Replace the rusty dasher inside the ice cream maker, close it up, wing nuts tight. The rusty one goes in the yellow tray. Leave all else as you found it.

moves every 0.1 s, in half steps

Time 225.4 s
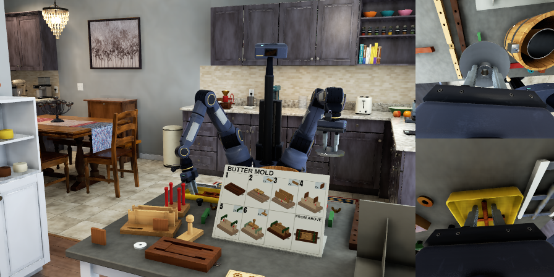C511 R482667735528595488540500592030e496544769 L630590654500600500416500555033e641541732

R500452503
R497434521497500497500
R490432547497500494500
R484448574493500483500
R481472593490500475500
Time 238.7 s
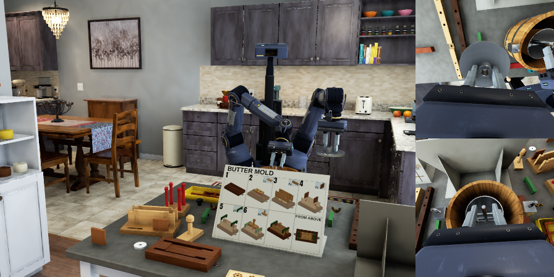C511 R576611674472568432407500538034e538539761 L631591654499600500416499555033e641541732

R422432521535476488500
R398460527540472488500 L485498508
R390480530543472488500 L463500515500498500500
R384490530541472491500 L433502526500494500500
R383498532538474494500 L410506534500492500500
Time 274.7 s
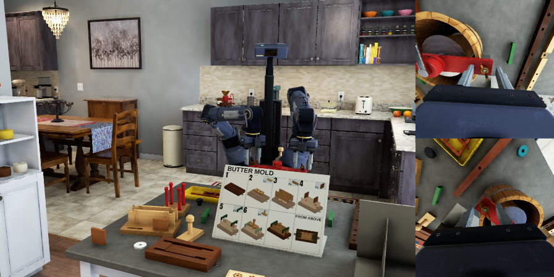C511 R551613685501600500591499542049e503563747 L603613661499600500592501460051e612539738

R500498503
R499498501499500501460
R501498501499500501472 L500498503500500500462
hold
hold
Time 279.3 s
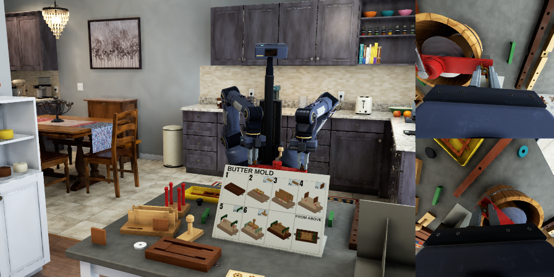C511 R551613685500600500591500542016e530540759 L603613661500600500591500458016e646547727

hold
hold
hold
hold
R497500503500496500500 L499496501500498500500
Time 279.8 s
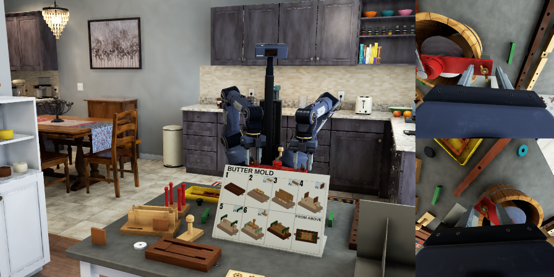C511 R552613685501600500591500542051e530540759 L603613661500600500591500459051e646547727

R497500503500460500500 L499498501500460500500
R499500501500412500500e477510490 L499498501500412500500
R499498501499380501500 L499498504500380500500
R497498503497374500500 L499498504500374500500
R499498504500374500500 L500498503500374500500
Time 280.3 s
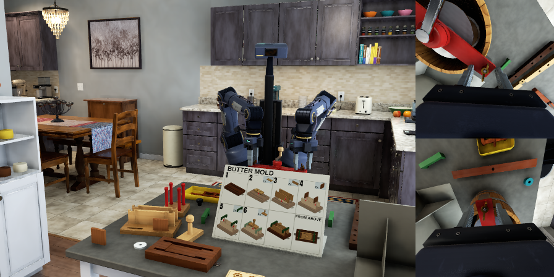C511 R551613685500600500539500592051e525541758 L603613662500600500596500529051e643544728

R499498501500372500500 L499496501500372500500
R499500501500370500500e472518486 L499498501500370500500
R499500501499374499500 L500498503500374500500
R500500503499374499500 L500498503500374500500
R500498503500372500500 L500498503500372500500
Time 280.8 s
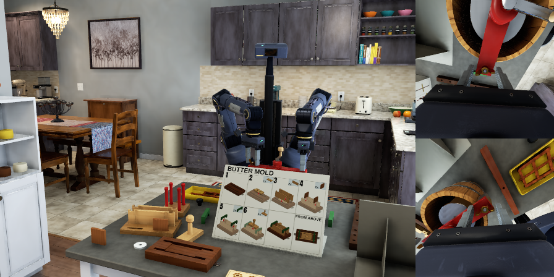C511 R551613685501600500433501575051e518545756 L603613661499600500514500599051e639542731

R499498504499374501500 L499500501500374500500
R499498501500374500500e477522487 L499498501500372500500
R500498503500374500500 L499498501500374500500
R500500503500372500500 L500498503501372501500
R500498503499374499500 L500500503501374501500
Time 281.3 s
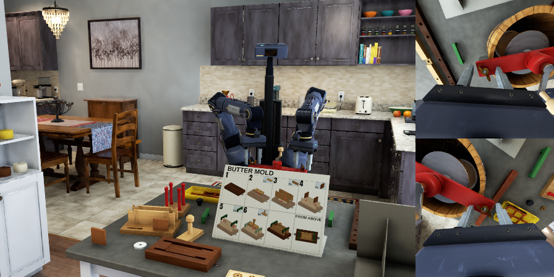C511 R551613685500600500404500473051e513549754 L603613661499600500417500556051e633540733

R500500503499374499500 L500498503500374500500
R499500501499374499500 L499498504501376499500
R499500501499372501500e481524485 L500498503500372500500
R500498503499372501500 L500498503500372500500
R500498503500372500500 L500498503500372500500
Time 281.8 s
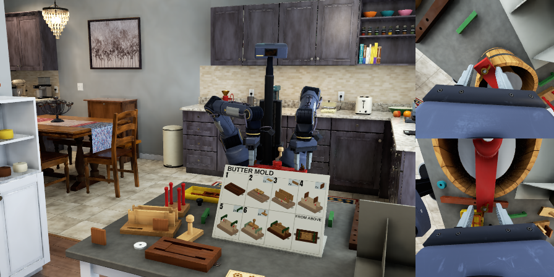C511 R551613685500600500482500402051e508553751 L603613661500600500413500450051e627538735

R500500503499372499500 L499498501500372500500
R499500501499374499500 L500498500500374500500
R500498503497374500500e485526487 L500500503500374500500
R500498503499372501500 L500500503500372500500
R500498503500374500500 L500498503500374500500
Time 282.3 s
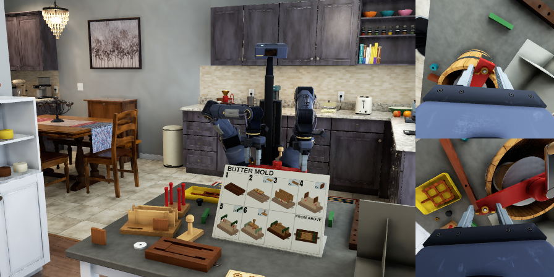C511 R551613685500600500581500441051e505559749 L603613661500600500507500400051e620538737

R499500501500372500500 L500498503500372500500
R499500501499372499500 L500498503500372500500
R500498503499374499500e489524488 L500498503500374500500
R500498503500414500500 L500498503500414500500
R501500501500460500500 L500500503500460500500
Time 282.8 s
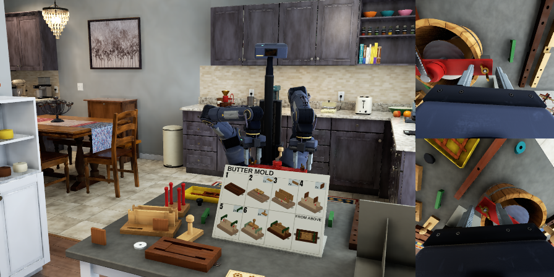C511 R551613685500600500592500539051e503563746 L603613662500600500589500455051e613538738

L501500501
hold
R500498503500502500460 L499498501500502500460
R500498503500502500460 L500498503500502500460
R500498503500500500460 L500498503500500500460
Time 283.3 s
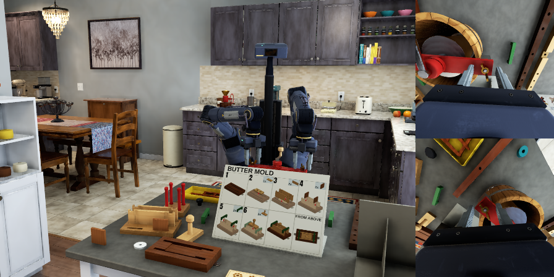C511 R551613685500600500590500543051e503564746 L603613661500600500591500458051e612539738

hold
R500498503500500500460 L500498503500500500462
R500498503499500499471
hold
hold
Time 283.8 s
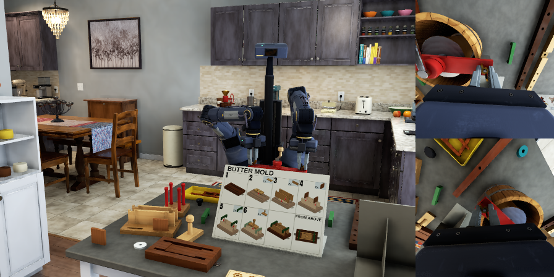C511 R551613685501600500590499543016e502563746 L603613661500600500591500458016e612539738

hold
hold
R499498501500504500500 L500498503500504500500
R499498501500540500500 L500498503500538500500
R499498501501586501500 L500498503500584500500
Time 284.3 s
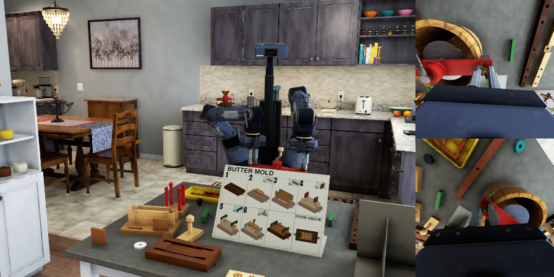C511 R551613685501600500597499526016e503563747 L603613661500600500582500443016e613539738

R499500501501614501500e512486505 L500498503499612501500
R499500501501622501500 L500498503499618501500
R499500501501624501500 L500498503499620501500
R499500501501622501500e510484507 L501498501500620500500
R499500501501626501500 L501498501500622500500
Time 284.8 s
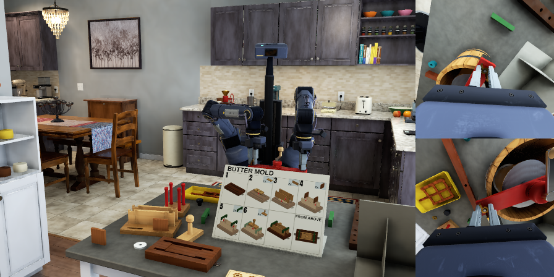C511 R552613685501600500577499436016e505558749 L603613662500600500502500400016e621538737

R497498503501622501500 L501498501499620501500
R497498503501624501500 L500498500499622501500
R497498503501624501500e513486506 L500498500497620500500
R497498503501622501500 L500498500497618500500
R497498503501624501500 L500498500497622500500
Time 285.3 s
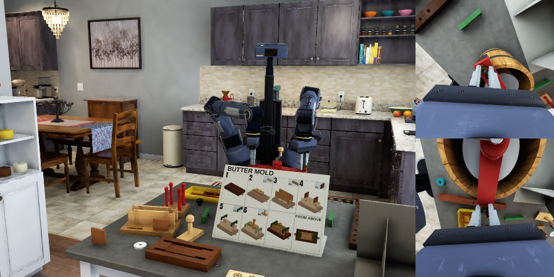C511 R552613685501600499469499405016e508553751 L603613662500600500409500459016e627538735

R497498503503622500500 L500498500497618500500
R496498504503624500500 L500498500499620501500
R497498506503622500500 L500498500499620501500
R497498506503626500500e517488505 L500498500499622501500
R499498504503624500500 L499498499497622500500
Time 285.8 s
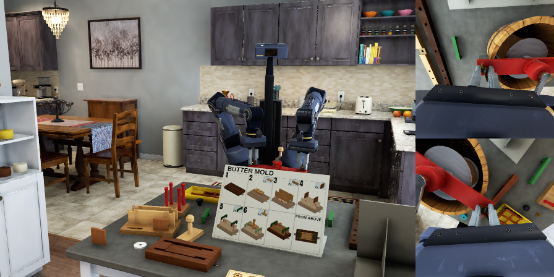C511 R551613685501600499402500482016e513548754 L603613662500600501419499559016e633540733

R499498504503622500500 L499498499497620500500
R499498504503624500500 L497498500497622500500
R500498506503622500500 L497498500499618501500
R500498506503624500500e520490505 L497500500499622501500
R500498506501624499500 L497500500499622501500
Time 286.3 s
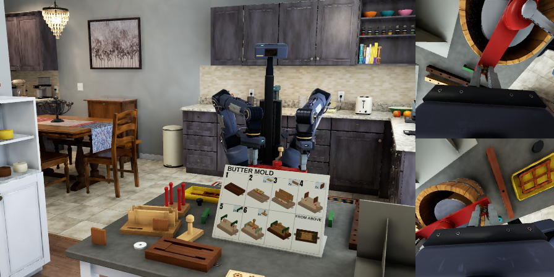C511 R551613685500600500439501579016e518545756 L603613662500600500513500599016e638542731

R502498504501620499500 L497500500499620501500
R502498504501622501500 L499500501499620501500
R502498504501622501500 L499500501499620501500
R502498504500624500500e521494503 L499500501499622501500
R500498503501624499500 L499500501499622501500
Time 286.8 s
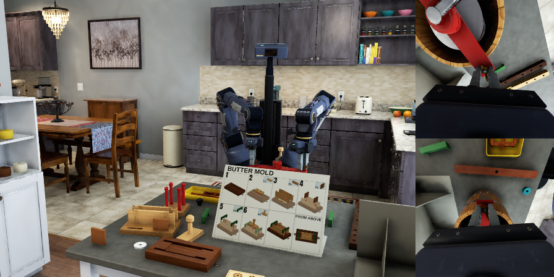C511 R551613685500600500541500591016e524542758 L603613661500600500593500537016e643544729

R500498503501620499500 L499500501499618501500
R501498501500584500500 L499498501499584501500
R501498501500538500500
R501498501500508500500
L499498501500500500500
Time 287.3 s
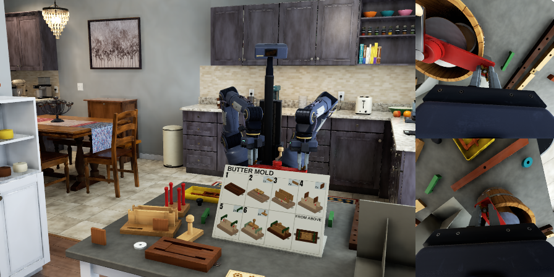C511 R551613685500600500579500562016e528541759 L603613661500600500600500490016e645546728

hold
hold
R501498501500498500535 L500498503500500500535
hold
hold
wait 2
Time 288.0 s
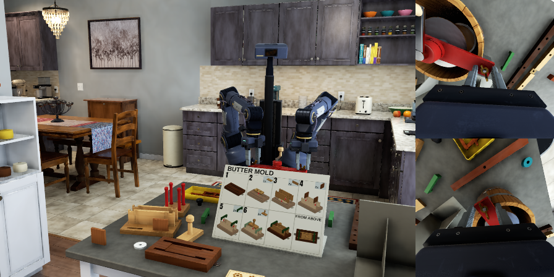C511 R552613685500600500578500562051e528541759 L603613661500600500600500490039e645546728

R497500503
hold
hold
R499498501500498500500 L499500501500498500500
R500498503500460500500 L499500501500460500500
R500498503500412500500 L497498503500412500500
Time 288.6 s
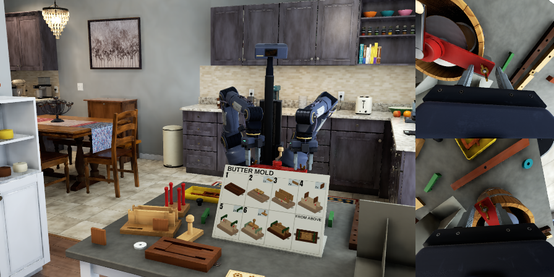C511 R551613685500600500572500569051e527541759 L603614661500600500600500500051e645546728

R500500503499382499500 L499496504500382500500
R497500503499376499500 L500498503500374500500
R497498503499372499500e470514489 L500498503500372500500
R499498501499372501500 L499498501500372500500
R499498501499372501500 L499498501500372500500
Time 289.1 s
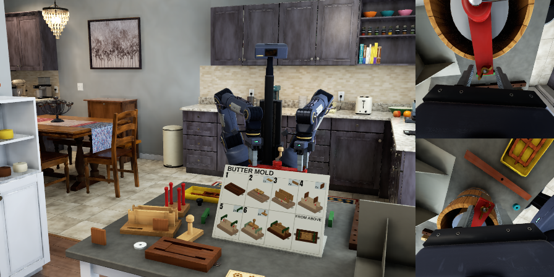C511 R551613685500600500473500596051e521544757 L603613661500600500547500588051e640543730

R500500503500372500500 L500498503500372500500
R500498503500372500500e474518487 L500498503500374500500
R500498503499374499500 L500498503500374500500
R499498501499372499500 L499500501500372500500
R497500503500374500500 L500498503501374501500
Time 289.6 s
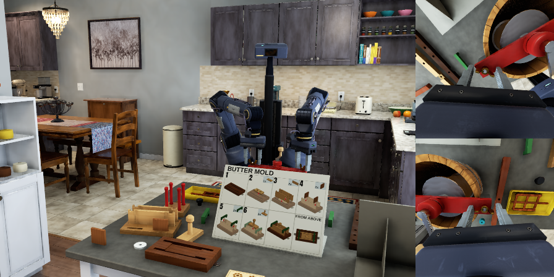C511 R551613685501600500402501517051e515547755 L603613661500600500441500581051e635540732

R500500503500372500500 L500498503501372501500
R500498503500376500500 L500498503500376500500
R500498503497412500500e484516491 L499500501501412499500
R500498503497462500500 L499498501500462500500
R500500503500492500500 L500498503500492500500
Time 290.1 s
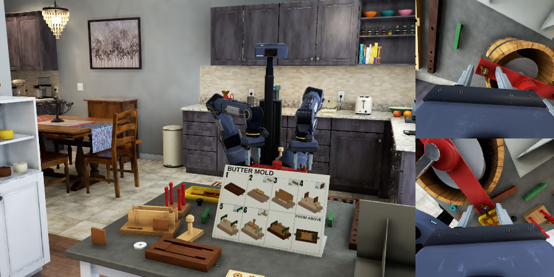C511 R551613685500600499421500438051e511550753 L603614661500600500401500510051e631539734

hold
hold
R500498500500502500460 L499498501500500500460
R500498500500500500460 L499498501500500500460
R500498503500500500460 L500498503500500500460
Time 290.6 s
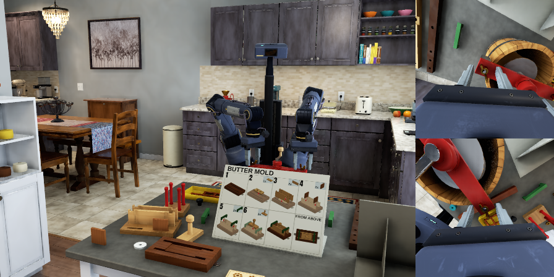C511 R551613685500600500421500438051e511551753 L603613661500600500400500510051e631539734

hold
hold
R499500501500500500462 L500498503500500500461
hold
L499500501
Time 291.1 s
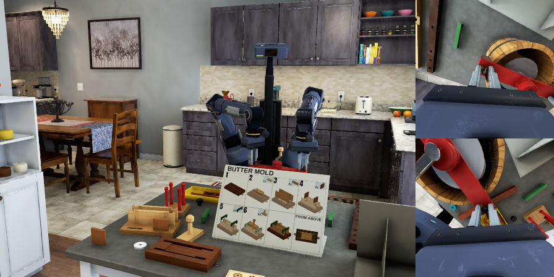C511 R551613685500600500421500438016e511551753 L603613662500600500400500510016e631539734

hold
hold
R500500503500502500500 L499500501500502500500
R500500503500522500500 L499500501500522500500
R500500503500548500500 L499500501500550500500
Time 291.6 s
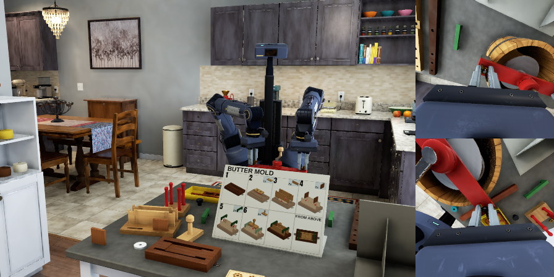C511 R551613685500600500416500446016e511550753 L603613662500600500402500519016e631539734

R500500503500566500500 L499500501499566501500
R500500503500570500500 L499500501499570501500
R499500501500564500500 L499500501500566500500
R499500501500556500500 L499498501500556500500
R499500501500550500500 L499498501500550500500
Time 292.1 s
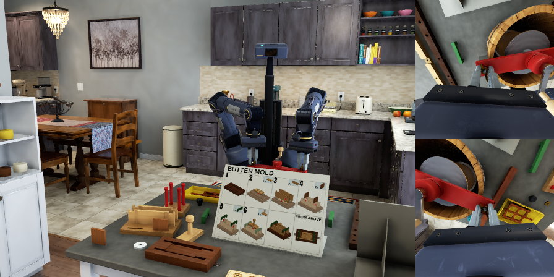C511 R551613685500600500400500498016e514548754 L603613662500600500426500567016e634540732

R499500501500548500500 L499498501499548501500
R499500501500538500500 L499498501499538501500
R499500501500526500500 L500498503500528500500
R499500501500520500500 L500498503500522500500
R499500501500518500500 L500498503499518499500
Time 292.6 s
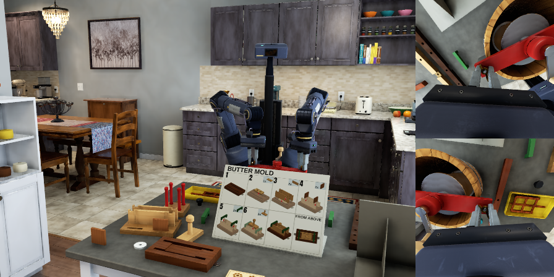C511 R551613685500600500402500521016e516547755 L603613661499600500445499583016e635541732

R499500501500518500500 L500498503499518499500
R500498503500496500500 L500498503500496500500
hold
hold
hold
hold
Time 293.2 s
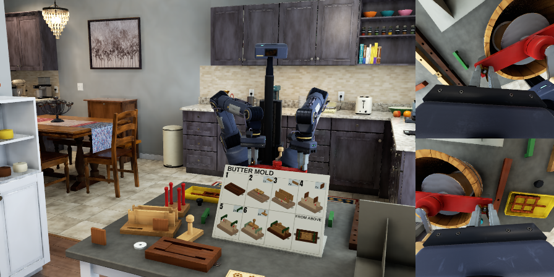C511 R551613685500600500403500522016e516547755 L603613662500600500445499584016e635541732

R500498503500512500500
R500498503500522500500
R500498503500520500500
hold
R500498503500498500500
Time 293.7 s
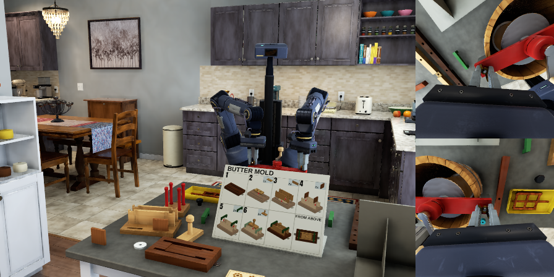C511 R551613685500600500405500531016e517546755 L603613662500600500445499584016e635541732

hold
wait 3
R500498503500500500524 L500498503500500500524
hold
hold
hold
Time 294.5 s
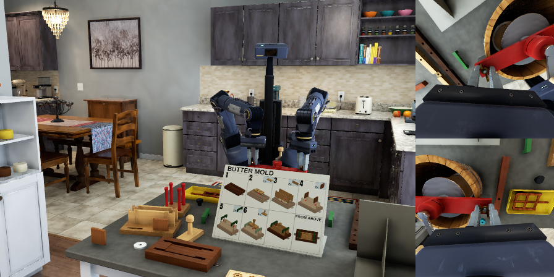C511 R551613685500600500404500530026e517546755 L603613662500600500445500584029e635541732

hold
hold
R499492501 L499492501
R497464503 L500462503
R495432512 L507432507
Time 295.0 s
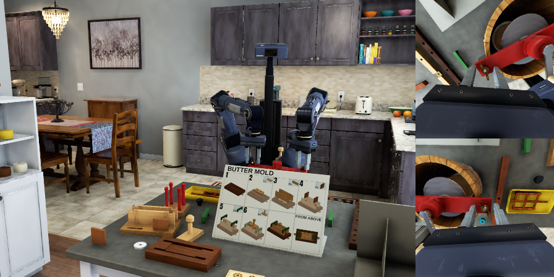C511 R551611685500600500404500530040e517546755 L603611661500600501445499584040e635540732

R481414539 L535414524499500499500
R464410567 L564410539
R451418585 L582418552
R451430585 L583430551
R460448569 L567448542
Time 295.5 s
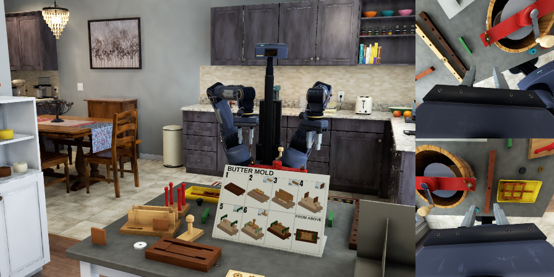C511 R543590700500600499405500530040e511535772 L619590671500600499445500584040e644533745

R474466549 L545466527
R484484526 L523484516
hold
L500498503
hold
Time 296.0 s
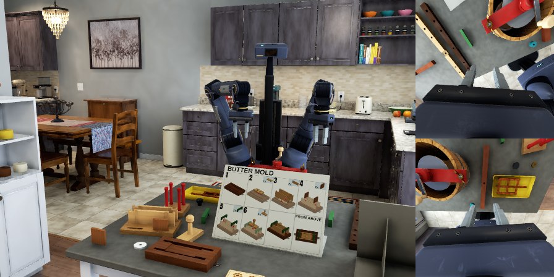C511 R539586707500600500405500530040e509533779 L625586674500600500445500584040e647531749

hold
hold
R500498503
hold
hold
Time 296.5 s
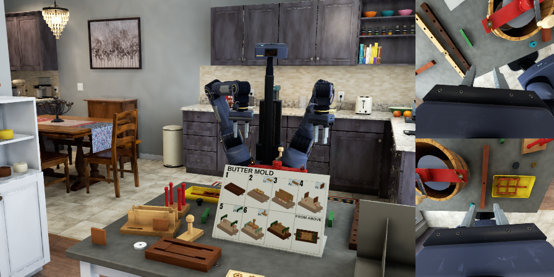C511 R539586707500600500405500530040e509533779 L625586674500600500445500584040e647531749

hold
hold
hold
hold
hold
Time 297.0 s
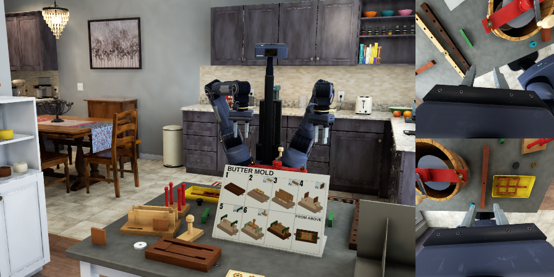C511 R539586707500600500405500530040e509533779 L625586674500600500445500584040e647531749

done
